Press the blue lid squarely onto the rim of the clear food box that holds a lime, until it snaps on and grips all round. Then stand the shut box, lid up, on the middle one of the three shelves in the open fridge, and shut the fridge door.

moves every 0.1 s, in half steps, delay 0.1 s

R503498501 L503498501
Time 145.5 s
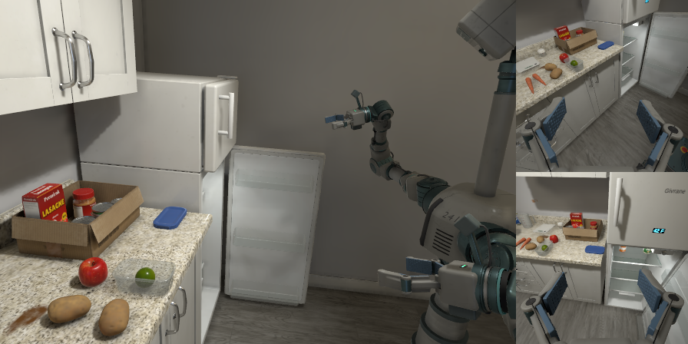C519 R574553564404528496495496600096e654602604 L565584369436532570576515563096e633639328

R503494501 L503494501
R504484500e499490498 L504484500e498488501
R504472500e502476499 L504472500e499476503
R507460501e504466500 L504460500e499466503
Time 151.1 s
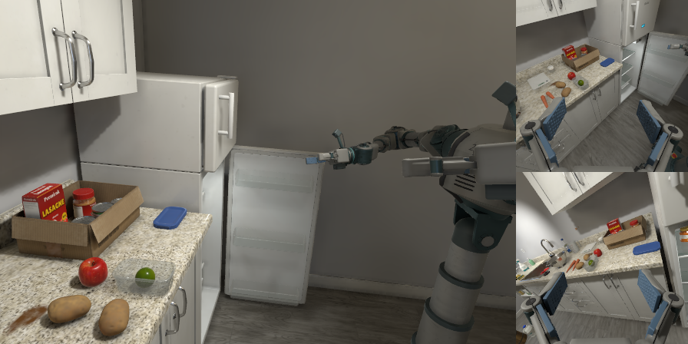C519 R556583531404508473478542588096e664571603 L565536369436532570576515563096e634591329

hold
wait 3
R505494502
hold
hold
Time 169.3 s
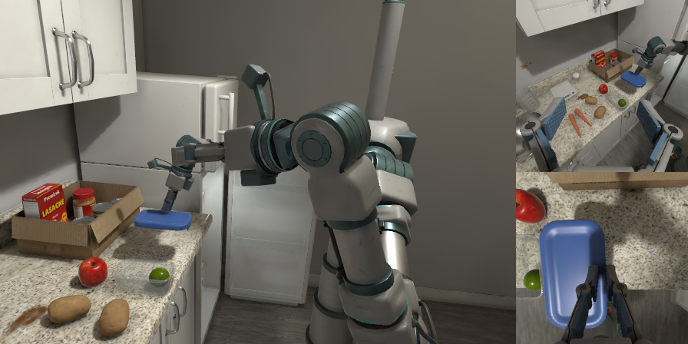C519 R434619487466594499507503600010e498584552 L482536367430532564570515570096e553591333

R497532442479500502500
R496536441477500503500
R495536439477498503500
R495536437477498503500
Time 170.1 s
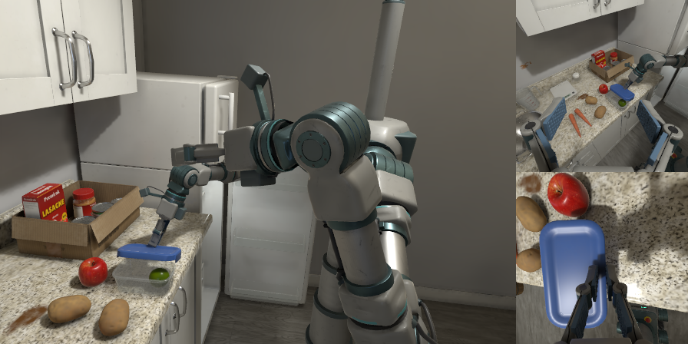C519 R432635461465589470507534594010e500596540 L482536367430532564570515570096e553591333

R501508471
R501502478498500501500
R501498482
R503496486
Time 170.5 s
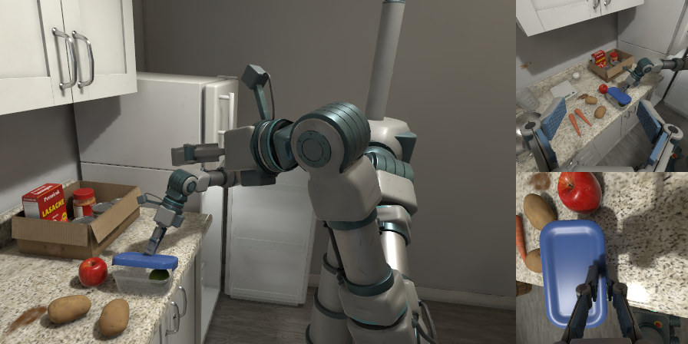C519 R431637455464587467507537592010e501598535 L482536367430532564570515570096e553591333

R502496488
R501496491
R502496490
R502496490
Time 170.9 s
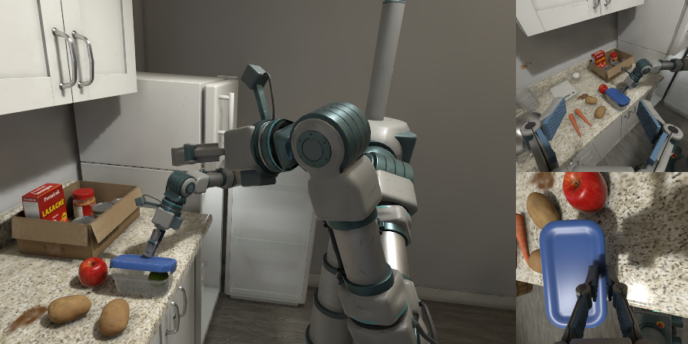C519 R431637452464587467506538592010e500597533 L482536367430532564570515570096e553591333

R502496490501500502500
R501496493509500501500
R501496497517500499500
R502494495523500499500
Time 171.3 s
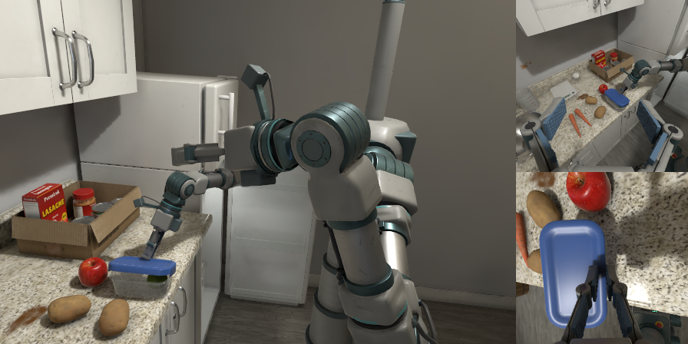C519 R431637450464589471506533594010e499596530 L482536367430532564570515570096e553591333

R503496492527500497500
R503494492530500498500
R502496495526502500500
R503496497522502499500
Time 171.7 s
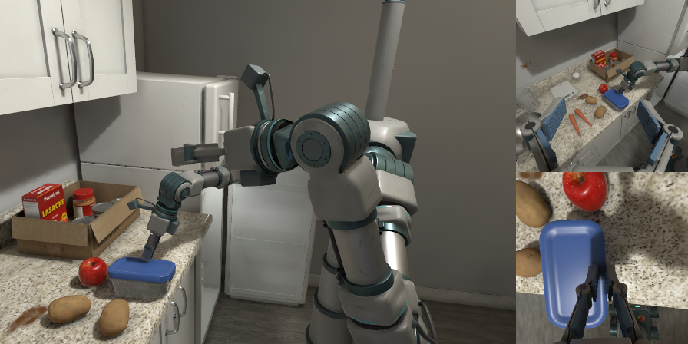C519 R431637448465593489506514599010e496590520 L482536367430532564570515570096e553591333

R503496497516500497500
R504496498513500499500
R502496499511500500500
hold
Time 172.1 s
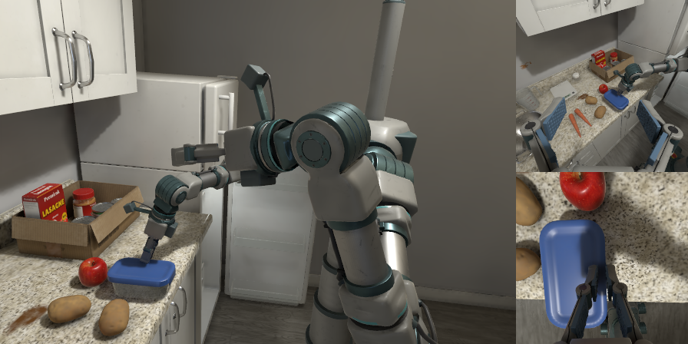C519 R431637447466594501507502600010e496587513 L482536367430532564570515570096e553591333

R503496501502500499514
hold
R503496503
hold
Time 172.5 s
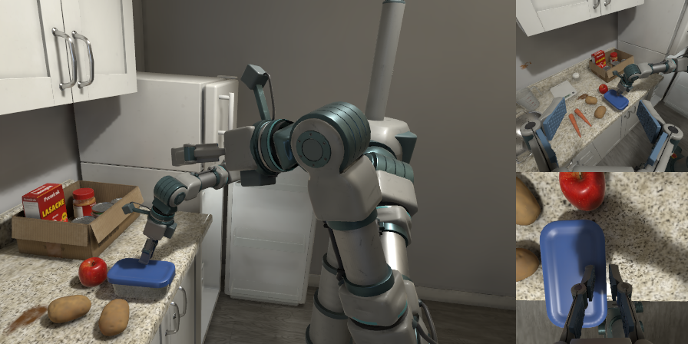C519 R430637446467594503507500600025e496585510 L482536367430532564570515570096e553591333

R503496503
R503486503
R502478499498500501493
R500482485
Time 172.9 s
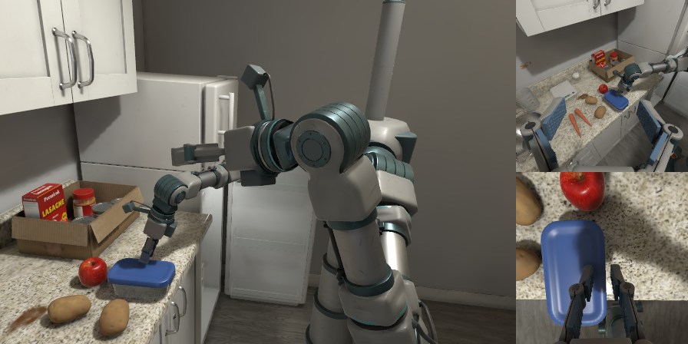C519 R430636446467594502507500600025e495585511 L482536367430532564570515570096e553591333

R499490468500500500476
R499496457
R498500460
R500502474
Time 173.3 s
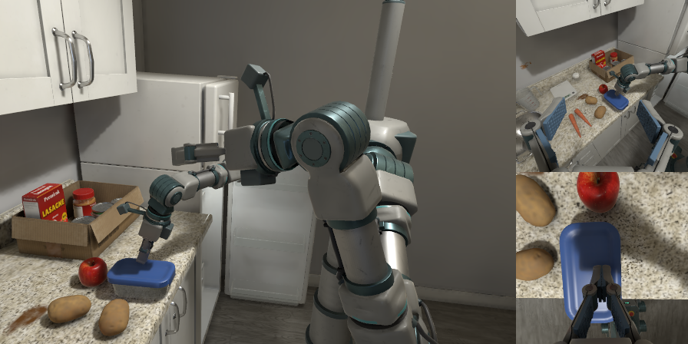C519 R429635439467594502507500600000e496582503 L482536367430532564570515570096e553591333

R501502487
hold
hold
hold
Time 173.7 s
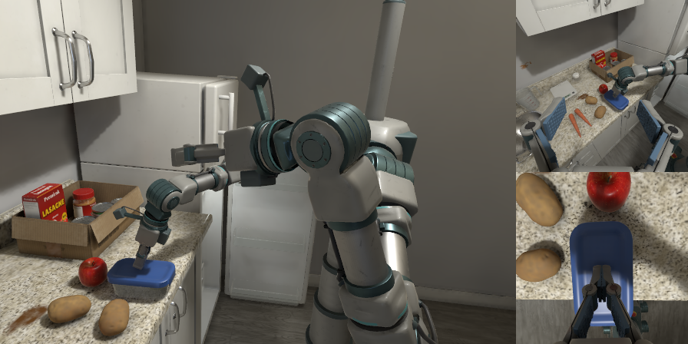C519 R429636436467594502507500600000e497581498 L482536367430532564570515570096e553591333

hold
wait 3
R504496505
hold
hold
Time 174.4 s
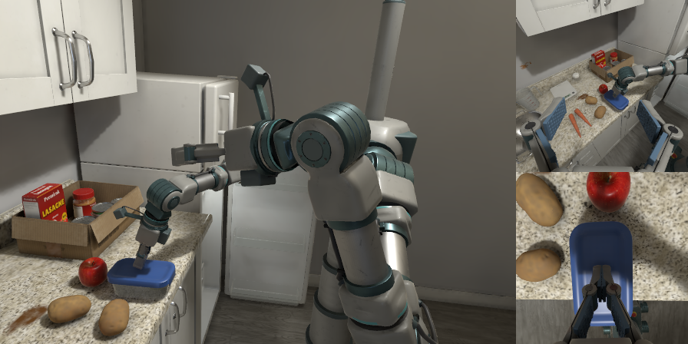C519 R429635436467594502507500600000e497581498 L482536367430532564570515570096e553591333

hold
R503498503
R503504503
R503508503
R503508503
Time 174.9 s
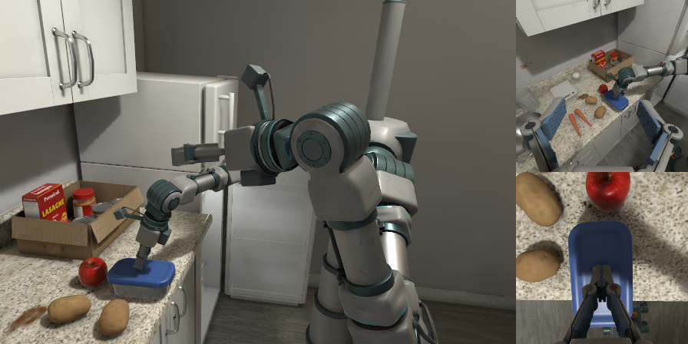C519 R429637436467594502507500600000e498581498 L482536367430532564570515570096e553591333

R505508502
R505508502
R505512502
R503516503
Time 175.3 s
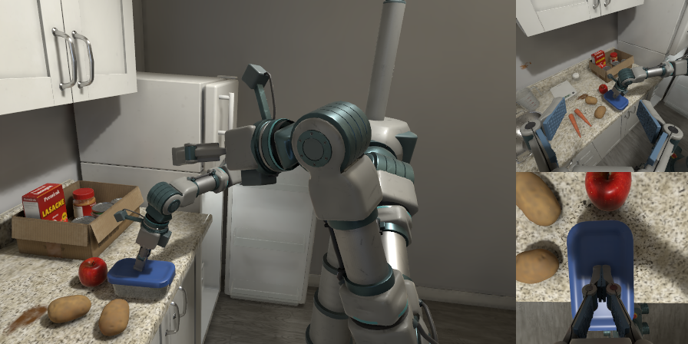C519 R429638436466594502507500600000e498582498 L482536367430532564570515570096e553591333

R503520503
R503524503
R503528503
R503534503
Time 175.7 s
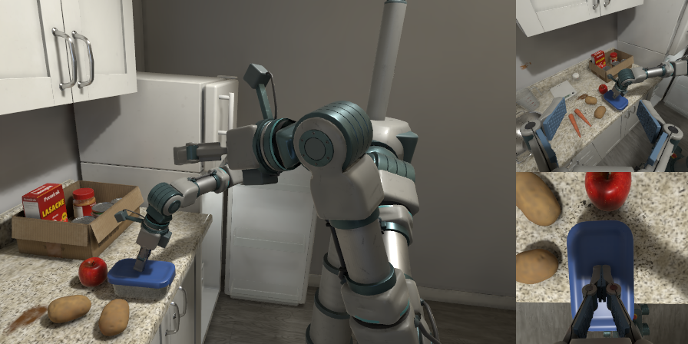C519 R429638436466594502507500600000e498582497 L482536367430532564570515570096e553591333

R503538503
R503542503
R498500501500500500500
hold
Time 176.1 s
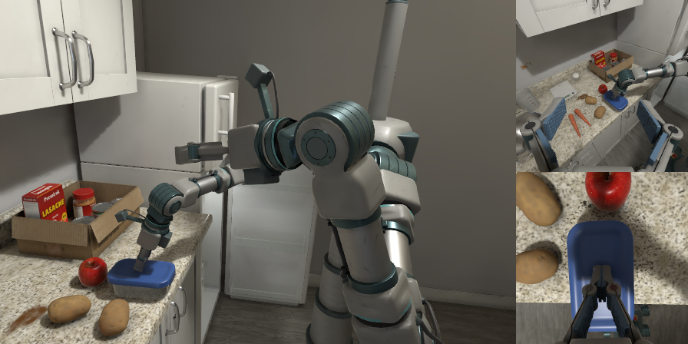C519 R429638436465594502507500600000e498582496 L483536368430532564570515570096e553591333

R496502500
hold
hold
hold
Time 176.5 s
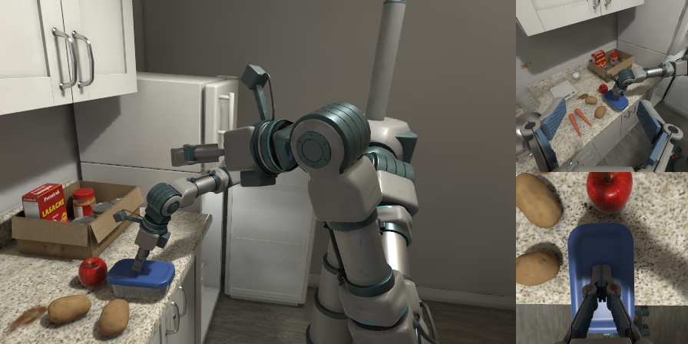C519 R428638436465594502507500600000e498582497 L482536367430532564570515570096e553591333

R505492502
R506482504
R504482505
hold
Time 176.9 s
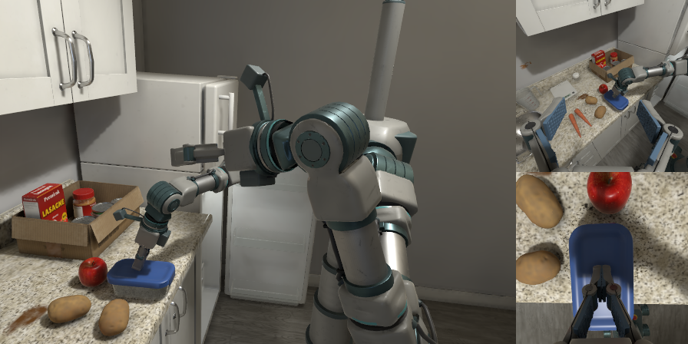C519 R428636436465594502507500600000e498582498 L481536367430532564570515570096e553591333

hold
hold
R510492522499500498528
R514490542
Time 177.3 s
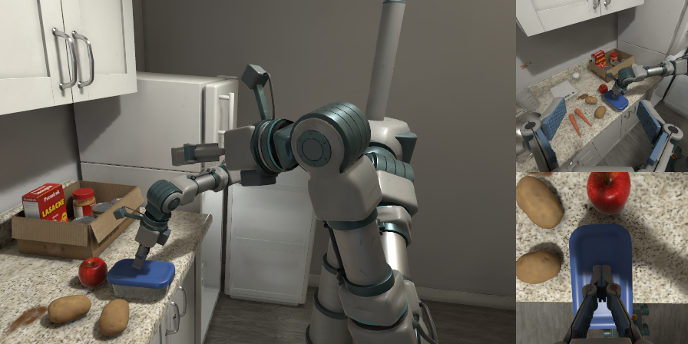C519 R428636436465594502507500600000e498582498 L482536367430532564570515570096e553591333

R516496552
R516502547
R511508530
R506512513
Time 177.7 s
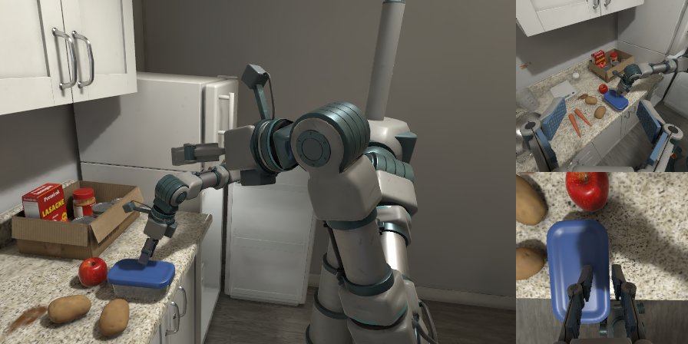C519 R431636446466594502507501600028e496586510 L482536367430532564570515570096e553591333

R503508501502502499500
R502502499
R503500501
hold
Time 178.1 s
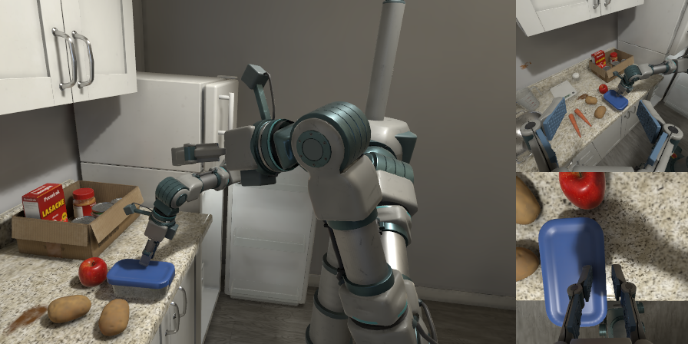C519 R431638446466594503508500600028e496587510 L482536367430532564570515570096e553591333

R503500503500500500472
hold
hold
hold
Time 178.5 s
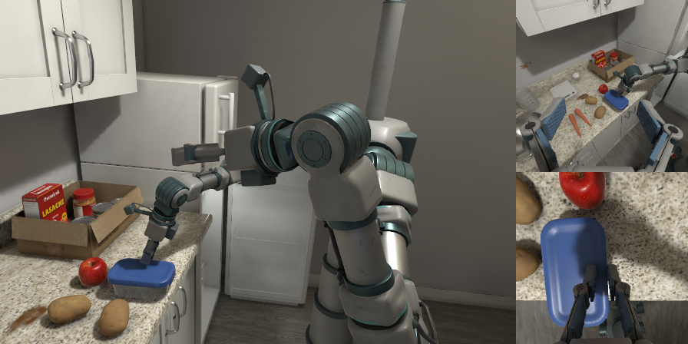C519 R431638446466594503508500600011e496587511 L482536367430532564570515570096e553591333

hold
hold
R502498504
R502492504
